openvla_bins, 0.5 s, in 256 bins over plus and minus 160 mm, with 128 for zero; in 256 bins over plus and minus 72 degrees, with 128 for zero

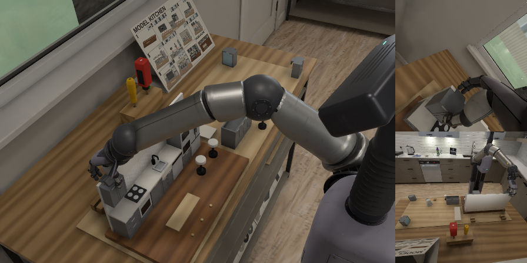R -228 123 971, 6 72 69, -87 -30 40, 56, tips 13 5 105, 20 73 105, 5 73 105, -8 34 55. Base. Camera 993, -4 -72 -69

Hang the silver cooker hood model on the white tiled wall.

127 110 111 128 128 128 176 128 128 128 128 128 128 128 128 128 128 128 128 128 128 128
